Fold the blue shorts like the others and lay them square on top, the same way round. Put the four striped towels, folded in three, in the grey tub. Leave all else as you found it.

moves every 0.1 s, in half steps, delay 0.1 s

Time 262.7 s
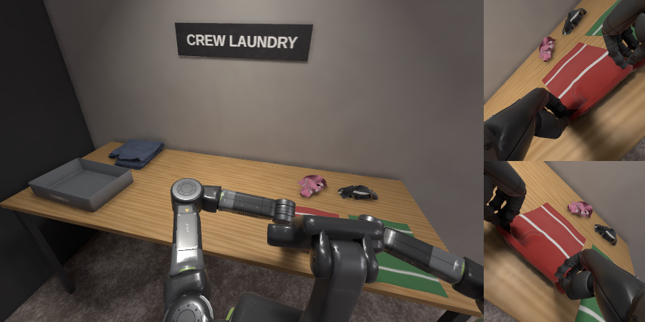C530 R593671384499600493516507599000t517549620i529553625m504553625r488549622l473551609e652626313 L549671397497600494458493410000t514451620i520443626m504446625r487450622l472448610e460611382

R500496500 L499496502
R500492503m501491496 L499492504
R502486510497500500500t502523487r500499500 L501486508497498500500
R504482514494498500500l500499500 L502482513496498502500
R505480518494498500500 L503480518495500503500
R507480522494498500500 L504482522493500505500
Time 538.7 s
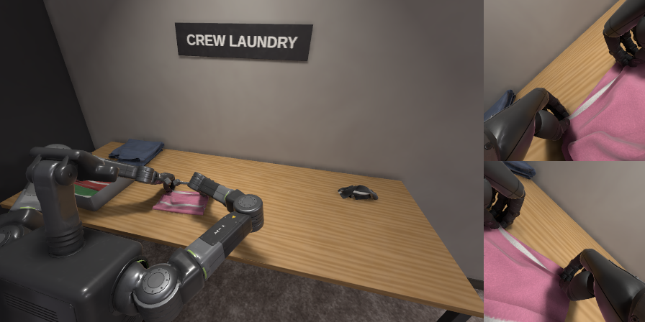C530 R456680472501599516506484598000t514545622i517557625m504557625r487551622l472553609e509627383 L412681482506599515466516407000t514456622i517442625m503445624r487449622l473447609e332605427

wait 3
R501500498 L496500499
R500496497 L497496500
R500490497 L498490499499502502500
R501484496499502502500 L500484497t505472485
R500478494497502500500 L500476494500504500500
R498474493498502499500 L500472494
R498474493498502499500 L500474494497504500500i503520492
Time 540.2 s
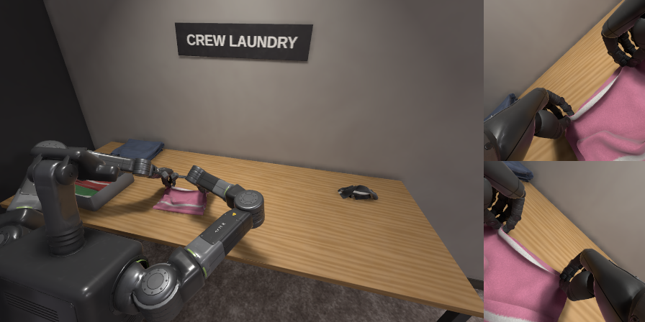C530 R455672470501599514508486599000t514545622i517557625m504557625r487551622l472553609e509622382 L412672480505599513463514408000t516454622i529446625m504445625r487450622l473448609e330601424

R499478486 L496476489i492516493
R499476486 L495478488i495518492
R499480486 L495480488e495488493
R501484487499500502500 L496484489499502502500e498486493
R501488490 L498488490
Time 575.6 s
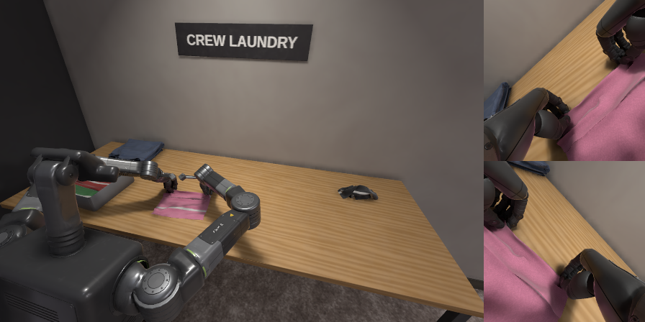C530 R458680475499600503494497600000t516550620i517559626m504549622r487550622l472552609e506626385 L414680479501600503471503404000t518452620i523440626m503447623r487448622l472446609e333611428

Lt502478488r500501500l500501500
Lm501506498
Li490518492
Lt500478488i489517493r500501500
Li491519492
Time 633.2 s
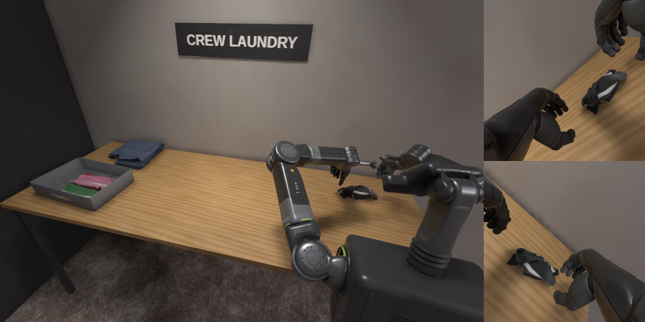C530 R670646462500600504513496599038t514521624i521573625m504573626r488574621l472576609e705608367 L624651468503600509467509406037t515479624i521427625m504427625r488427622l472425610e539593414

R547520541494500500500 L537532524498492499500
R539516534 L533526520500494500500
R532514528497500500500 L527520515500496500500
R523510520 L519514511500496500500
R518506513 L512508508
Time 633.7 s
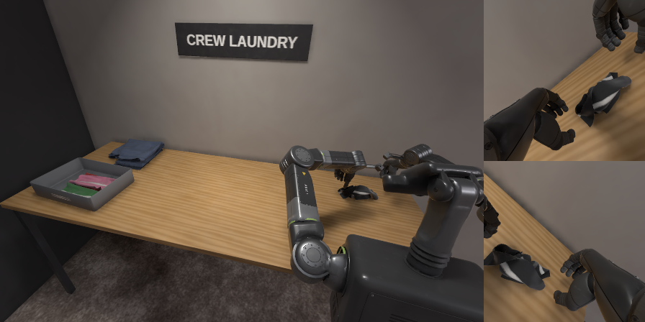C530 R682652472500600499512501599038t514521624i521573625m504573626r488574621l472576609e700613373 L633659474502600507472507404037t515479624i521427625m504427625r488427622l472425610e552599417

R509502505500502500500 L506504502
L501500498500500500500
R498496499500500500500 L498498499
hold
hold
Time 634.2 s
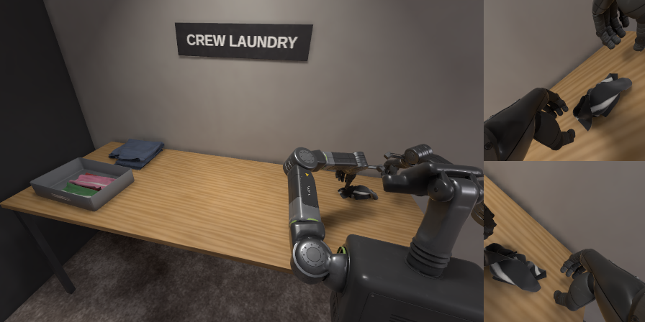C530 R684653474499600498513502599038t514521624i521573625m504573626r488574621l472576609e698614374 L635661475502600507473507404037t515479624i521427625m504427625r488427622l472425610e554601418

hold
R498502496500500503500 L500500497
R498506496500498506500i500501500m500501500 L500502497500502500500
R498512496502498510500 L503504497
R497516495504496511500t501499500r500501500l500501500 L504506495500504500500
R495522493504496517500 L505510494501504498500
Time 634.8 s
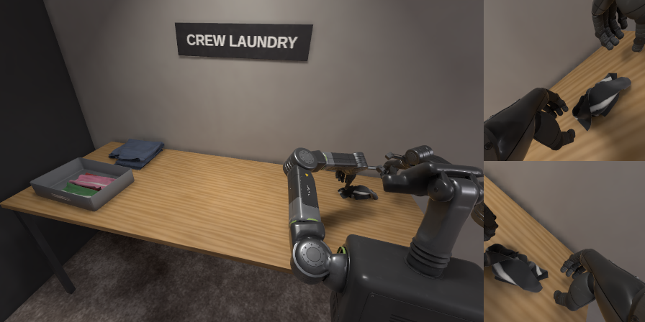C530 R684655474496600499512502599038t514521624i521574625m504574626r488574621l472576609e699615374 L635662475502600507473507404037t515479624i521427625m504427625r488427622l472425610e554601418

R495524493504494520500i500501500m500501500 L505512494501506498500i500499500r500501500l500501500
R495526493506494521500t500499500 L505514494501506498500t500496500i500502500m500501500e504504501
R495528493506494521500l500501500 L505514494502506501500t500499500i500501500
R497528492504494522500 L505512494502506501500t500497500
R495526493503494521500t500499500r500501500 L505510494501506498500t500501500
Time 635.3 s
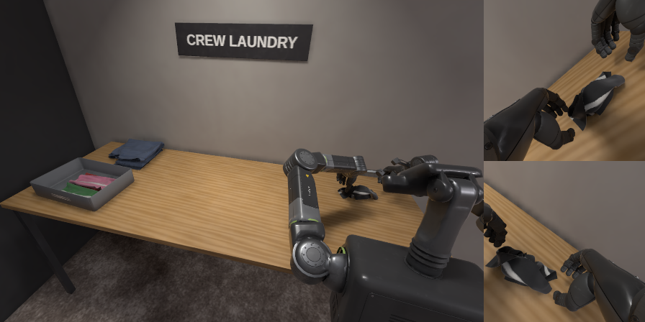C530 R682662473479598502507499600041t515519624i521575625m504575626r487575621l472577609e705623371 L637666474502600507468508406034t515477624i521428625m504428625r488427622l472425610e555602418

R494524495503496518500 L504512493501504498500
R494520495504496514500 L502510494500504500500
R497514495504496511500 L501506496
R498510496502498507500 L503502497500502500500
R497504497502500504500 L500500497
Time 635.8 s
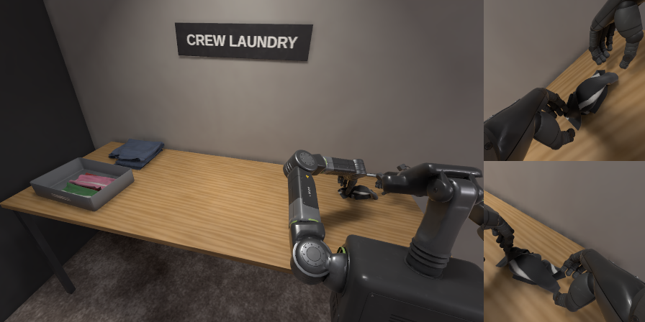C530 R681668472464593504503497600041t515519624i521575625m504575626r487576621l472578609e708630368 L638669473503600508464508407035t515478624i521428625m504428625r488428622l472425610e555604419

R497498497
hold
L498498499
hold
R498500499
R496502499
R493506496
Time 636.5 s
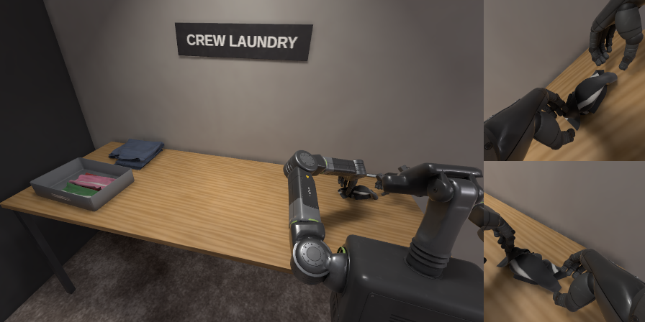C530 R681669472463593505503496600041t515519624i521575625m504575626r487576621l472578609e708631368 L639669473503600508464508407035t515478624i521428625m504428625r488428622l472425610e555604419

R490510496
R491516498
R490520496
R490520496
R490516496
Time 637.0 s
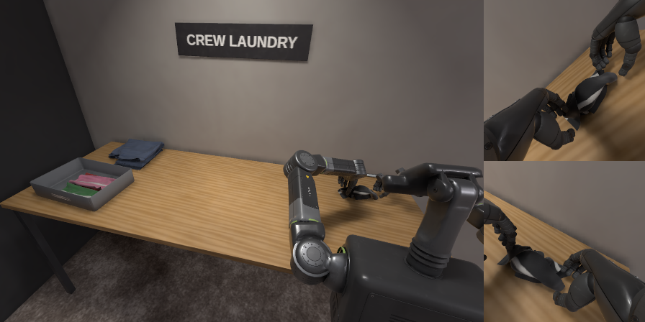C530 R679673472463593504503496600041t515519624i521575625m504575626r487576621l472578609e708633368 L639669473503600508464508407035t515478624i521428625m504428625r488428622l472425610e555604419

R491512498
R493508499
R494504498
hold
hold
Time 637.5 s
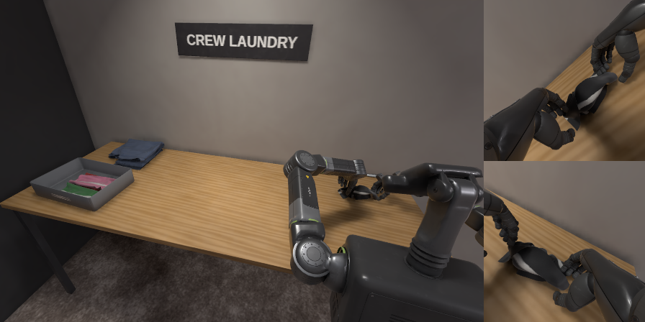C530 R677676472463593505503496600041t515519624i521575625m504575626r487576621l472578609e708635368 L639669473503600508464508407035t515478624i521428625m504428625r488428622l472425610e555604419

hold
Rt500503500i500499500m500499500r500495500l500495500
Rt500507499i500496499m500497499r500493500l500493500
Rt500504500i500496500m500496500r500496500l500497500
Rt500507499i500496500m500497500r500496500l500497500
Rt500499500i500500501r500501500l500501500
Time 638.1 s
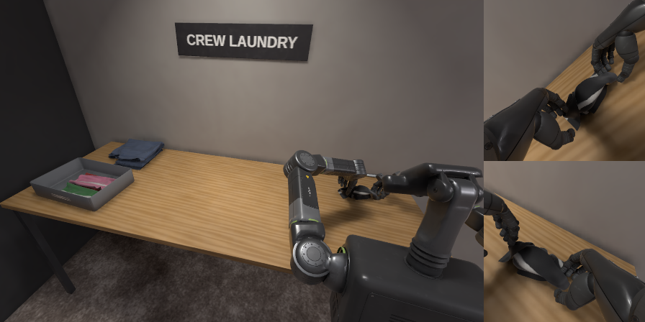C530 R677676472463593505503496600034t515523624i521572625m504572625r487570621l472572609e708635368 L639669473503600508464508407035t515478624i521428625m504428625r488428622l472425610e555604419

Rt500503500i500498500m500499500r500497500l501497500
Rt501508499i500495499m500497499r500496500l501496500
Rt500500501i500498500m500499500r500499500l500499500
Rt500505499i500496499m500497499l500501500
Rt499496501i500501501m500499501
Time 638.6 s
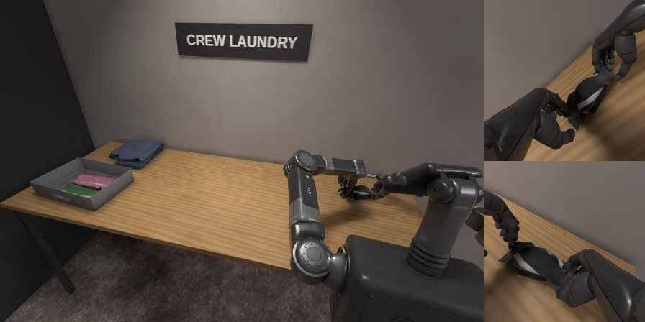C530 R677676472463593505503496600025t516528624i521568625m504569625r487567621l472569609e708635368 L639669473503600508464508407035t515478624i521428625m504428625r488428622l472425610e555604419

Rt500499500i500501500m500501500r500498500l500497500
Rt500504499i500498500m500499500r500495500l500495500
Rt501512497i500493498m500497499r500495500l500495500
Rt501514496i500492498m500496499
Rt499497502i500499501m500497501r500500501l501500500
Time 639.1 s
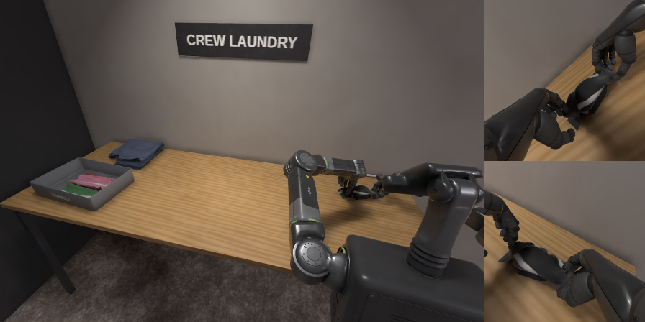C530 R677676472463593505503496600015t516535622i521563624m504566625r487564621l472566609e708635368 L639669473503600508464508407035t515478624i521428625m504428625r488428622l472425610e555604419

Rt500497501i500502501m500500501r500498500l500498500
Rt500506498i500496499m500497499r500497500l500497500
Rt502516495i499491497m500495498r500496500l500496500
Rt501515495i499491497m500495498
Rm500496499r500498500
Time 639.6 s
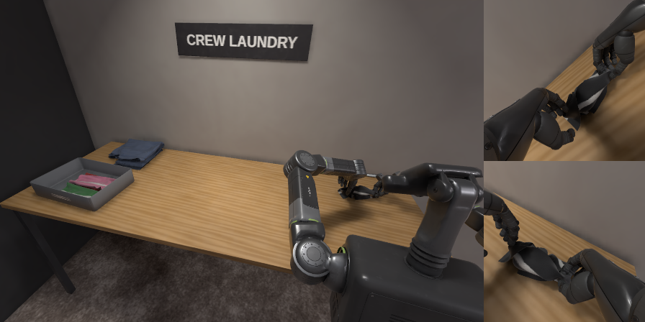C530 R677676472463593505503496600003t516542621i521558623m504563624r487561622l473563609e708635368 L639669473503600508464508407035t515478624i521428625m504428625r488428622l472425610e555604419

Rt502514494i500491497m500496499r500498500l500498500
Rm500496499
Rt503517491i500487495m500495498r500498500l500498500
Rt503518491i499485495m500495499l500498500
Rr500498500
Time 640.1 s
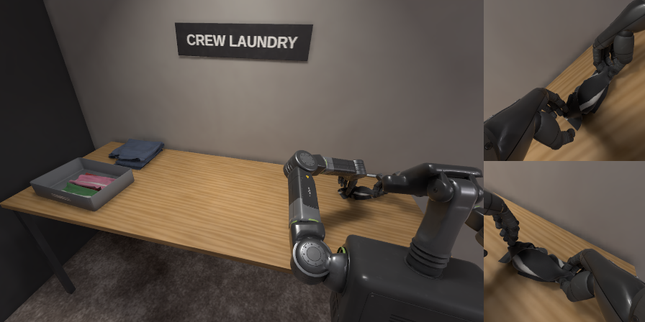C530 R677676472463593505503496600000t516548619i521558624m504557623r487557622l473559609e708635368 L639669473503600508464508407035t515478624i521428625m504428625r488428622l472425610e555604419

Rt503519490i499484494m501495499r500498500l500498500
Rt504520489i499483493m501495498r500497500l500498500
Rm501494498l500498500
Rt503521489i499483493l500498500
hold
Ri499482493r500499500
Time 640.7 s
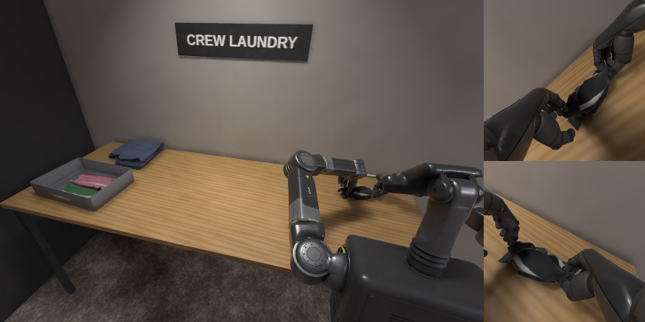C530 R677676472463593505503496600000t516548620i521558625m504556624r487554622l472556609e708635368 L639669473503600508464508407035t515478624i521428625m504428625r488428622l472425610e555604419

Rl500499500
Rt503521488m500493497
Rr500499500
hold
Rt504522488i500481492
L497500495
L497502492
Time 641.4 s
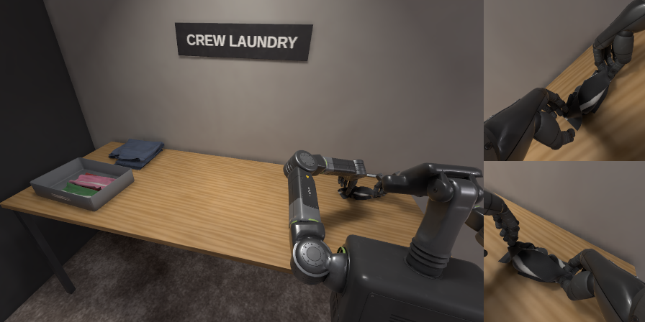C530 R677676472463593505503496600000t515548620i519557625m504555624r487552622l472555609e708635368 L639669473503600508464508407035t515478624i521428625m504428625r488428622l472425610e555604419

Rl500499500 L495506488
L495508485
L495512485
L495514488
L495518490
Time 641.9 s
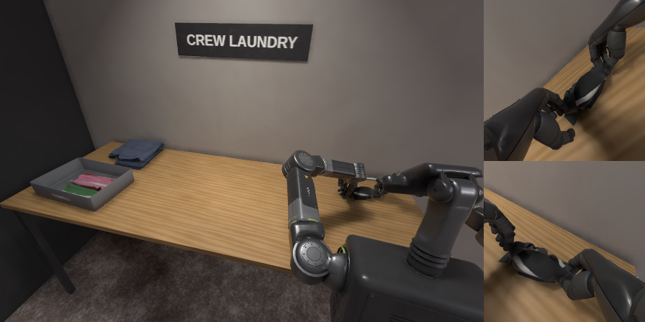C530 R677676472463593505503496600000t515548620i519557625m504555624r487552622l472554609e708635368 L638672470503600508464508407035t515478624i521428625m504428625r488428622l472425610e554604419

L498518493
L498520499
L500518503
L500518506
L501516508e511512502
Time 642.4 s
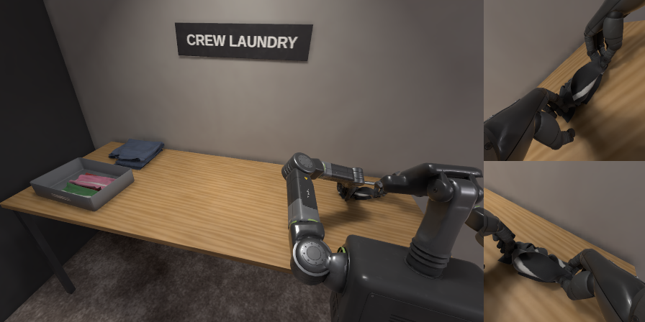C530 R677676472463593505503496600000t515548620i519557625m504555624r487552622l472554609e708635368 L638677470503600508464508407035t515478624i521428625m504428625r488428622l472426610e554607420

L502514510e510510501
L502510510501500498500e511512502
R498498499 L500510506
L499506504t500498500i500502500m500502500r500502500l500502500
L499506504t500496500i500501500m500501500r500506500l500506500
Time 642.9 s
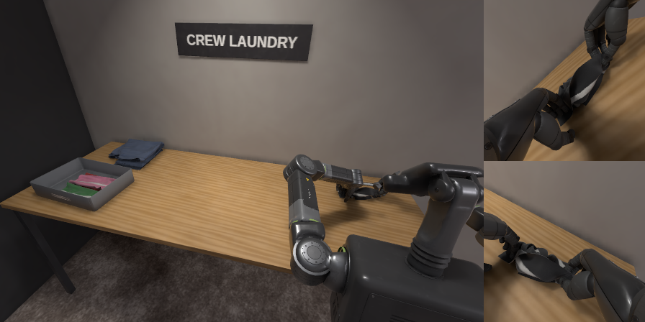C530 R677676472463593505503496600000t515548620i519557625m504555624r487552622l472554609e708635368 L639680472503600508464509407036t515480624i521428625m504428625r488428622l472426610e556609420

L500506506503500500500t501488498i500504499m500503499
Lt502477495i500509498m500505498
L500506503504500498500t502476493i500511497m500506498r500502500l500502500
L500504503504500498500t502476491i500513497m501508498r500502500l500502500
L499498502504500498500t501488495r500504500l500504500
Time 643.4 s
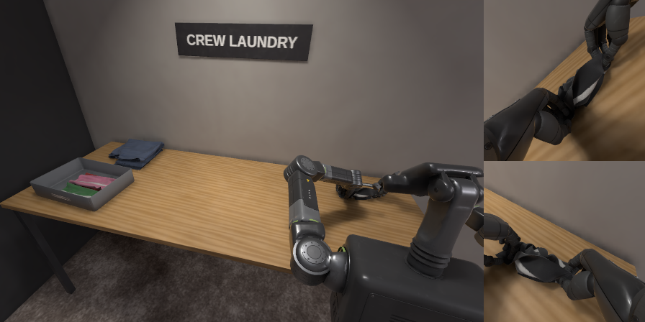C530 R677677472463593504503496600000t515548620i519557625m504555624r487552622l472554609e708635368 L639681473504599510464510407006t517457619i521439623m504435623r488434622l472432610e557610420

L497496500504500498500t501491497i499507498m500506499r500504500l500504500
L499496502504500498500i499507499m500505500r500505500l500505500
L500498503504500498500t500495499r500504500
L502498501504500498500t501495499i500508498m500503500r500504500l500504500
L500498500505500497500t501495499i500509497m500503500r500504500l500504500
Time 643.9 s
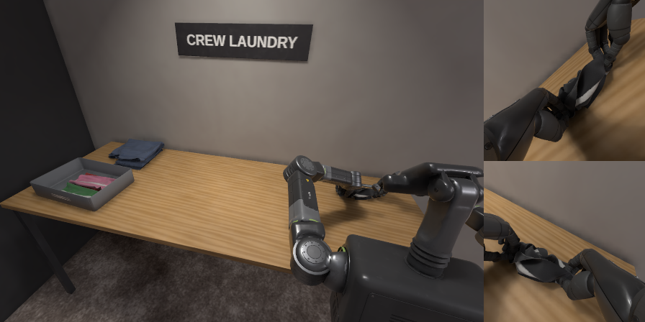C530 R677676472463593505503496600000t515548620i519557625m504555624r487552622l472554609e708635368 L639681474505599513464514408000t516450617i520443624m504443623r488440622l472438610e556610420

L500498500507500498500m500503500r500504500l501504500
L500498503t501495499
L500498503504500498500t501492497i499510497m500503500r500502500l500502500
L500498503505500497500t502490496i499511496m500504499r500502500l500502500
L499498502505500497500t502487493i499514495m500505498l500502500
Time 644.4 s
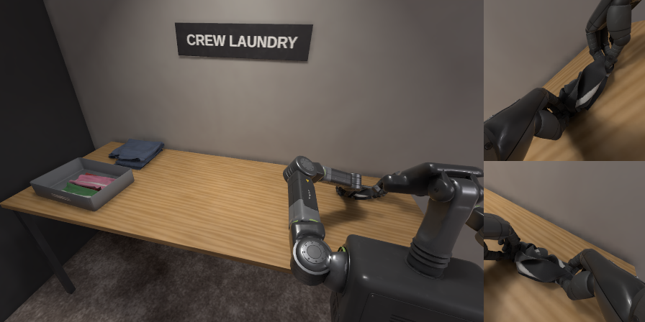C530 R677676472463593505503496600000t515548620i519557625m504555624r487552622l472554609e708635368 L640681475507598518464519409000t516450619i520443624m504445623r488445622l472443610e556611421

L498500499504500498500t503484492i500516494m500506498r500502500l500502500
L498500499504500498500t503484491
Lt503483491i499516493m501506498r500502500l500502500
Lt503483491i498516493m501507497r500502500
Ll500502500
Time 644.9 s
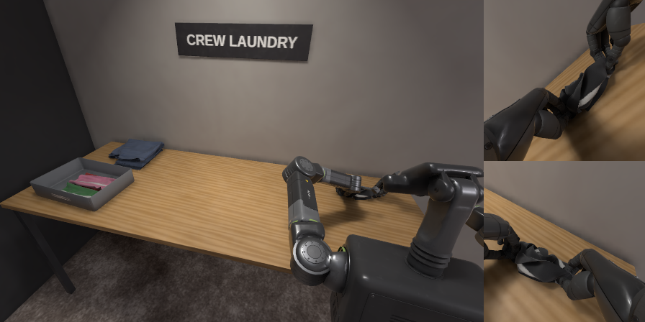C530 R677676472463593505503496600000t515548620i519557625m504555624r487552622l472554609e708635368 L640681476508597521464522409000t515449619i522444625m504446624r488448622l472446610e556611421

Li498517493
Lt503483490
Lm500508497r500501500
Lt504482490
hold
Lt504482490i498517492l500501500
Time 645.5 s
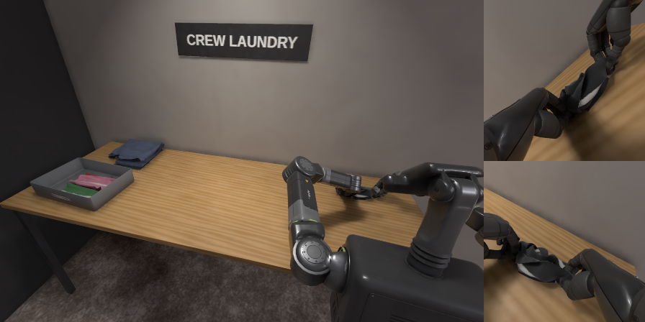C530 R677676472463593505503496600000t515548620i519557625m504555624r487552622l472554609e708635368 L640681476508597521464522409000t515449619i522445625m504447624r488450622l472447610e556611421

hold
Lt504482490m501508497r500501500
Li494510496
Li495507497r500501500l500501500
Lt503490494i496507497m500505498r500501500
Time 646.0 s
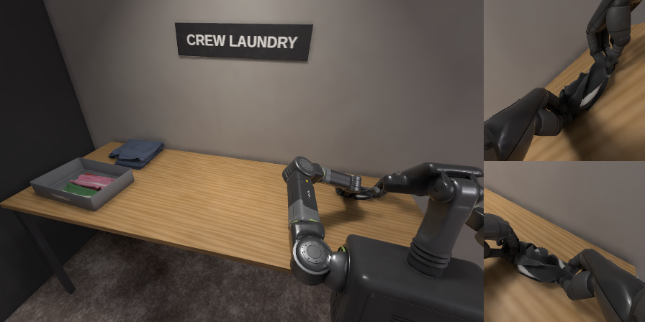C530 R677676472463593504503496600000t515548620i519557625m504555624r487552622l472554609e708635368 L640681476508597521464522409000t515441616i522453622m505450623r488450622l472448610e556611421

Li498510495
R498496499 L498496499
R500492497501500498500 L498490499t505489494
R498486496503500497500 L497482500
R497480495504502495500 L497474500i499510495e501484496
R498476493505502494500 L497466497m501506497l500501500
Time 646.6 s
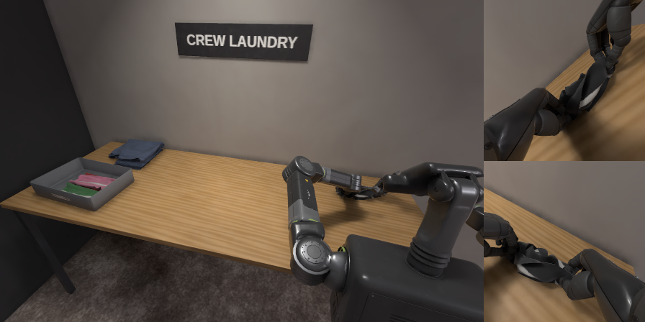C530 R678675472464593505503495600000t515548620i519557625m504555624r487552622l472554609e708634368 L640679476508598521464522409000t513440616i520453622m503450623r488451622l472449610e555611421

R498470493504502493500 L497460497
R497468492505502491500r500499500 L496458499
R495464490505502491500 L494456500
R496464489505504491500 L496458499
R498462487506504490500 L494456498r500498500l500497500
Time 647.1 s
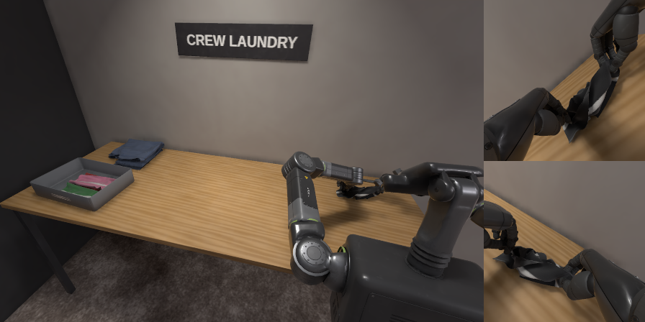C530 R677668471470595510504491600000t515548620i519557625m504555624r487552622l472554609e711629365 L639670476508597521465522409000t512441616i519454621m502450624r488451622l472450610e554605419

R496462486506504490500 L494456498500502497500t505496498i502505497m502504498e494480495
R495462485506504490500 L493456499500504497500t504504503i502501499m501502500
R495460485506504490500e507470492 L491458498500504497500t502512507i502496501m501499501
R495460485505504488500 L491456498498504496500t500518508i501493502m500498502
R495460485504504490500 L491460498t499517507
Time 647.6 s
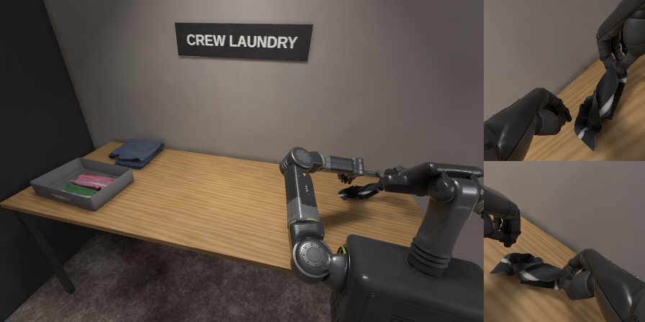C530 R677659468479596516507485599000t515548620i519557625m504555624r487551622l472554609e714623362 L638659476510597520463523410000t514441617i522452622m503450624r488449622l472447610e550600418

R495464485504504493500 L491464498498502496500i501496502
R496478489502504494500 L494478498i502496503
R497490495 L496490499t498516506
Lt498516505m500499501
Lt497515505
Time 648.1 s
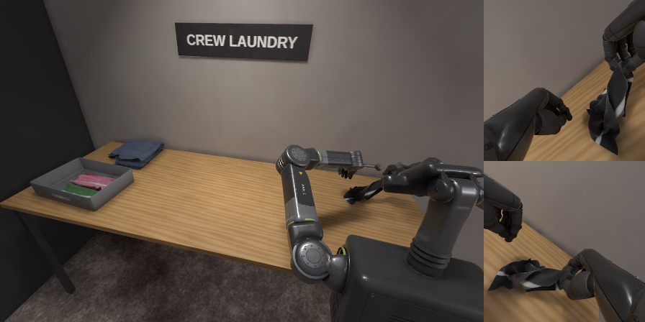C530 R677653465486597519509482598000t515548620i519557625m504555624r487551622l472554609e715618360 L637653476513597519462522410000t514442618i523451623m503450625r488449622l472447610e547598417

Lt497515505i502497502
Li502496502
L498498496t496514505
L498502496t496514504i502496502
L498506493498500499500i503496502m499497501
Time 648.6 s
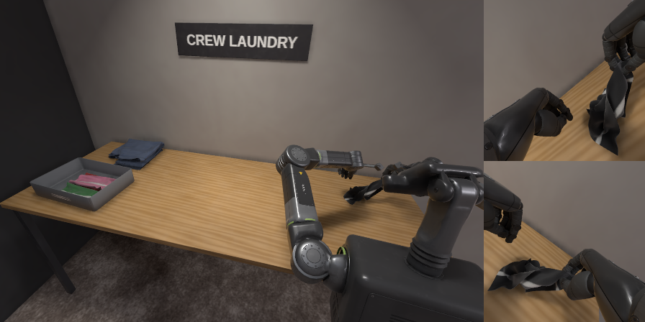C530 R676652465486597519509482598000t515548620i519557625m504555624r487551622l472554609e715618360 L637653476513597519462522410000t514444618i524451624m503451625r488449622l472447610e547598417

L497512492497500500500t495517504i502494502m499495501r500497500l500498500
L498514490496498499500t495519505i501492502m498492502r500494500l500495500
L499518486496498499500t495520504i501487502m500487503r500490500l501493500
L500520484496496499500t499511502i499494500m499493501r500494500l500495499
L503522484494494500500t501508501i499494499m501492500r500496500l500492500
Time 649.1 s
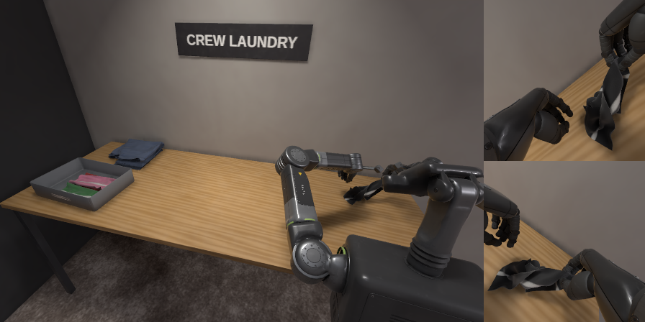C530 R677653465486597519509482598000t515548620i519557625m504555624r487551622l472554609e715618360 L637656474513598516463520409006t510463622i527441627m502444627r488444622l472443610e547599418

L505522486494492500500t502503501i498499499m501497499r500496500l500494500
R500498497 L508524485494492500500t502505501i499495500m502494499r500493500l500492500
L508524485496492499500t502503501i499497500
L506524487496490499500t502506501i499494500m500494500r500493500l500494500
L506522487496488499500t502503500i498497499m500497499r500497500l500497500e523506501
